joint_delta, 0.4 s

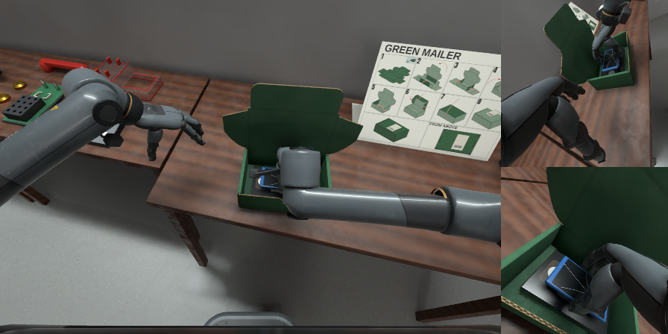R joints 42 52 -76 120 14 -77 92, 503 -89 63, 0 -1 -100, 100 -10 0, 60, tips 17 6 124, 27 83 125, 6 82 124, -16 82 121. L joints 23 63 -26 121 78 -64 -16, 521 183 167, 1 0 -100, -49 87 -1, 96, tips 17 15 121, 29 -109 122, 6 -109 124, -18 -109 120. Torso joints 673. Base. Head 0 54. Camera 123 0 638, 58 0 -81, 0 -100 0

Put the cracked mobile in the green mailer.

R488490488476478520507485t502528497i499484498m500490498r500497500 L499500500500500501500500t500501500i500500500m500501500r500501500 B500500500 E500500
